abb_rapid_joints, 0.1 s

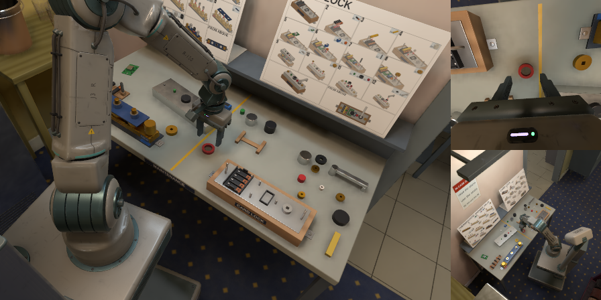R joints -23 26 -48 122 28 44 -29, 453 -117 62, 0 0 -100, 24 97 0, 60. Torso joints 486. Base. Camera -171 -319 745, 65 15 -75, 34 -94 11
MoveAbsJ [-23.3,26.2,-47.6,121.8,27.9,43.6,-28.6], vmax, fine, tool0;
g_MoveTo 59.9;
Set_torso [486.2];
Set_base [0.0,0.0,0.0];

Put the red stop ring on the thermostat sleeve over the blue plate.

MoveAbsJ [-22.7,26.8,-47.0,121.9,28.6,42.9,-29.1], vmax, fine, tool0;
